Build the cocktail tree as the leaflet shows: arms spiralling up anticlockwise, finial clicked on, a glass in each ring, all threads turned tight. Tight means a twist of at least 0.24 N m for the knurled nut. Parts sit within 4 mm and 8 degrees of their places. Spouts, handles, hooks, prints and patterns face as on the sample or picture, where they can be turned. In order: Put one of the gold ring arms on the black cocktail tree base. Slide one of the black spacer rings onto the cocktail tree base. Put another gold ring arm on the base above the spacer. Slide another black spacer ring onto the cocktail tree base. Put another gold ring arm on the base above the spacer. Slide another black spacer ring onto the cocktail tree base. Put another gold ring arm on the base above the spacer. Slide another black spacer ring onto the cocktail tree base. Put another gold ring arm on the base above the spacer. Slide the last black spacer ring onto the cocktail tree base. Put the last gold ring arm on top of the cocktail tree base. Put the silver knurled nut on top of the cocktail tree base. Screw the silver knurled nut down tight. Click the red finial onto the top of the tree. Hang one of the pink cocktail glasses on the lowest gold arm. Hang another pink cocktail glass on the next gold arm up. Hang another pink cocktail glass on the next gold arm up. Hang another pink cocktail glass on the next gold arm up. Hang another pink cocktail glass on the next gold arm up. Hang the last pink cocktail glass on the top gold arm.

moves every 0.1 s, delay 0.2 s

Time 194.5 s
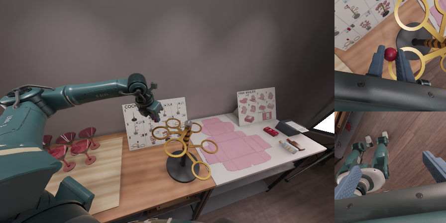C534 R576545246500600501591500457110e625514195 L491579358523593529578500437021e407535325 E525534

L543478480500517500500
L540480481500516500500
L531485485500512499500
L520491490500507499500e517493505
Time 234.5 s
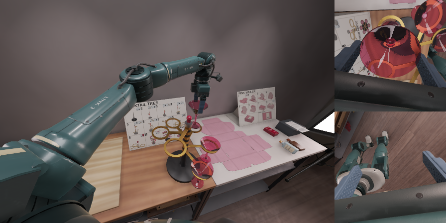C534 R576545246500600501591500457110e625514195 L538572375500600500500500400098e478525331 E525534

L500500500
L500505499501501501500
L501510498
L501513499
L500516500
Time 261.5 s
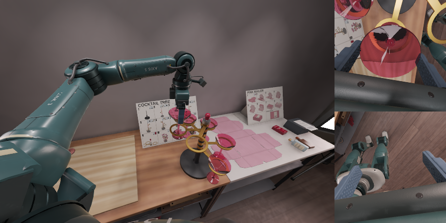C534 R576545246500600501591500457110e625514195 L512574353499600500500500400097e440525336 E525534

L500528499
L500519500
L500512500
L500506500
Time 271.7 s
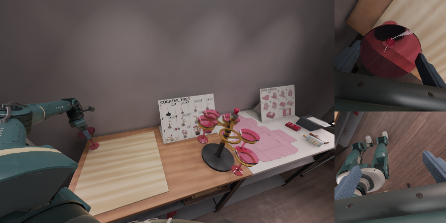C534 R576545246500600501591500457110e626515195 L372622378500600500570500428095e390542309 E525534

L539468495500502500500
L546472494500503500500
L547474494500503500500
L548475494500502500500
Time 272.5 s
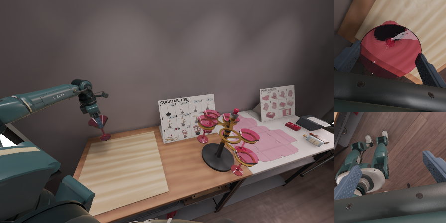C534 R576545246500600501591500457110e626515195 L410595374500600500564500423095e385538303 E525534

L550478493500502500500e510491514
L549477493500502499500e512492515
L549479491500502499500e514493517
L550479491500502500500e517492519
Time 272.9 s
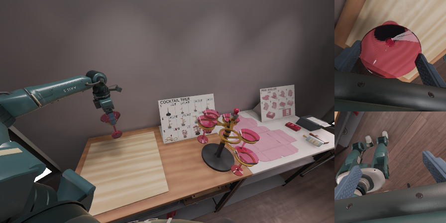C534 R576545246500600501591500457110e626515195 L429586371500600500562500421095e389535309 E525534

L550479491499502500500e520488520
L549480490499502499500
L549480490500502499500
L549480489500502500500
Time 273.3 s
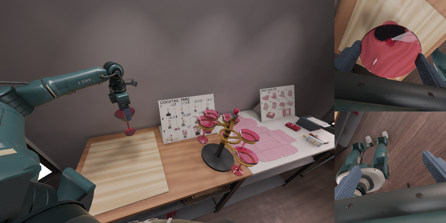C534 R576545246500600501591500457110e625514195 L453576366500600500559500419095e398530317 E525534

L549480489500502500500
L550480489500502500500
L549481488500502500500
L549481487500502499500
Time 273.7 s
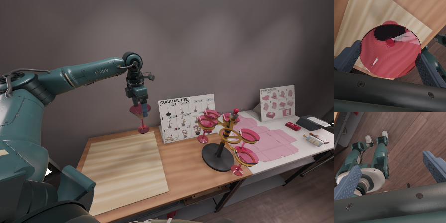C534 R576545246500600501591500457110e626514195 L473568362500600500557500418095e411525326 E525534

L549481486500502499500e537483512
L549482486
L550482486500501500500
L550483486500502500500
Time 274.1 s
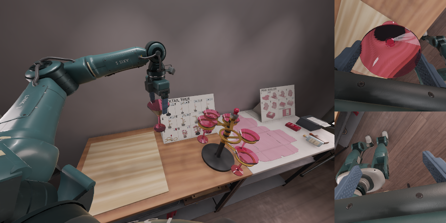C534 R576545246500600501591500457110e626514195 L497559356500600500555500416095e428518332 E525534

L550483486
L549485485500501500500
L549486485500502499500
L550487485
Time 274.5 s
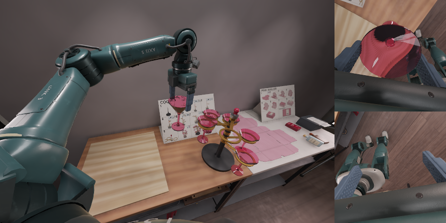C534 R576545246500600501591500457110e625514195 L517552350500600500553500415095e449513333 E525534

L551489485500501500500
L552492485500501500500
L552494485
L550498485500501500500
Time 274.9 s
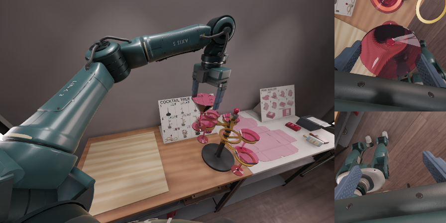C534 R576545246500600501591500457110e625514195 L542547343500600500551500414095e471509329 E525534

L546502486500502500500
L535505490
L524505494
L511503498
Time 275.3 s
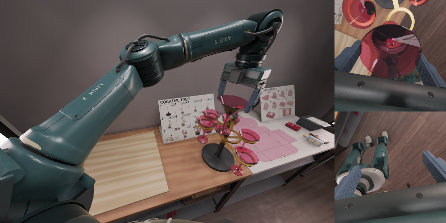C534 R576545246500600501591500457110e625514195 L561547337499600499549500413095e492510319 E525534

hold
hold
hold
hold
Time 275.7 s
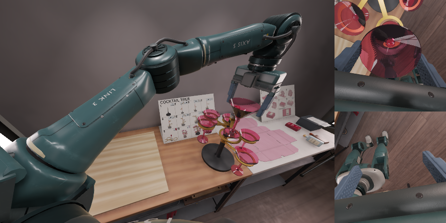C534 R576545246500600501591500457110e626514195 L565548336500600500550500413095e495511317 E525534

hold
L500505500
L499510500501500500500
L499514500
L500516500
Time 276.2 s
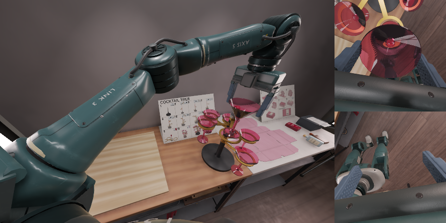C534 R576545246500600501591500457110e625514195 L565550336500600500549501413095e494512318 E525534

L500524500
L500533500
L500540500
L500541500
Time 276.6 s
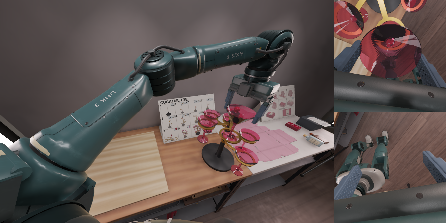C534 R576545246500600501591500457110e625514195 L565561336500600501550501413095e492517321 E525534

L500536500e496515506
L499529500e497510504
L500519499
L500512499
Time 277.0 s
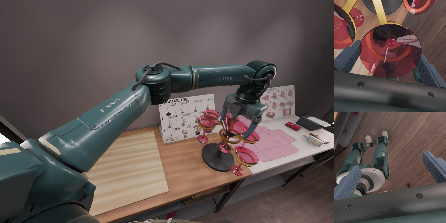C534 R576545246500600501591500457110e625515195 L565578336500600501549501413095e491524324 E525534

L500506500
hold
hold
L500502501500500500515
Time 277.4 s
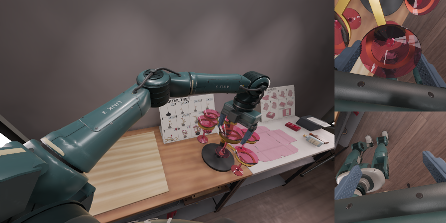C534 R576545246500600501591500457110e626515195 L565581336500600501549501413095e491525325 E525534

L500501501
L500501500
L500499500
L500492500
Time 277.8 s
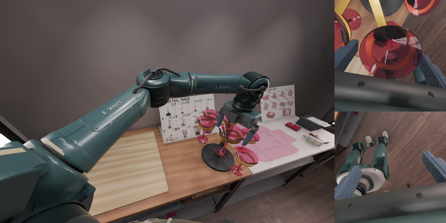C534 R576545246500600501591500457110e625514195 L565581336500600501550501413110e491525325 E525534

L499483500
L495474499
L488468499
L476467498
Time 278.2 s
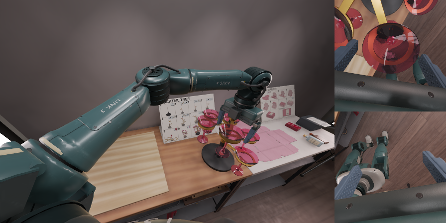C534 R576545246500600501591500457110e625514195 L563572336500600501549501413110e490522324 E525534

L466468497
L463471497
L465474498
L474480498
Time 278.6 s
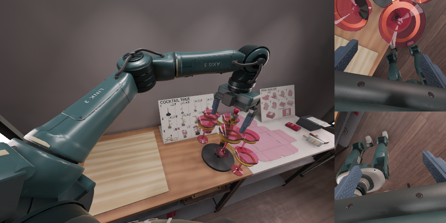C534 R576545246500600501591500457110e626515195 L549559335500600501550501413110e477514329 E525534

L483487498
L491493499
hold
hold
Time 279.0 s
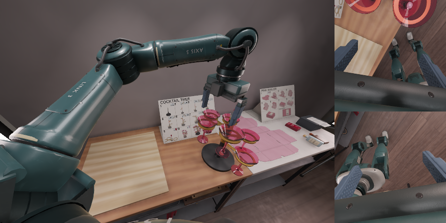C534 R576545246500600501591500457110e626515195 L542554334500600501550501413110e468511330 E525534

hold
hold
hold
hold
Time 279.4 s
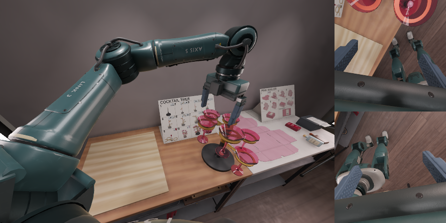C534 R576545246500600501591500457110e625514195 L542554334500600501550501413110e468511330 E525534

hold
hold
hold
hold
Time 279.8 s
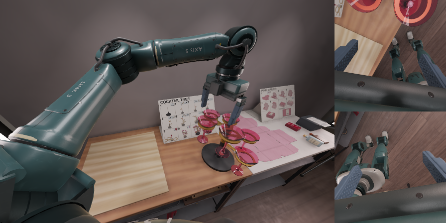C534 R576545246500600501591500457110e625514195 L542554334500600501550501413110e468511330 E525534

done
